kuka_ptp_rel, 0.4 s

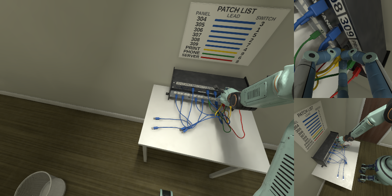R joints 11 31 111 -12 -18 62, 613 -118 174, 72 -10 -68, 32 -83 46, 5, tips 0 -13 145, 3 1 140, -13 7 146. Torso joints 266. Base. Camera 47 226 758, 61 13 -78, 21 -98 0

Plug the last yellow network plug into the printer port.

PTP_REL {A1 -0.02, A2 -0.12, A3 0.58, A4 0.36, A5 -0.45, A6 -0.35}
GRIP(0.0)
SET_thumb({thumb_x 0.0, thumb_y -3.7, thumb_z 1.8})
SET_index({index_x 6.2, index_y 3.6, index_z 3.6})
SET_middle({middle_x -4.7, middle_y 3.1, middle_z 3.0})
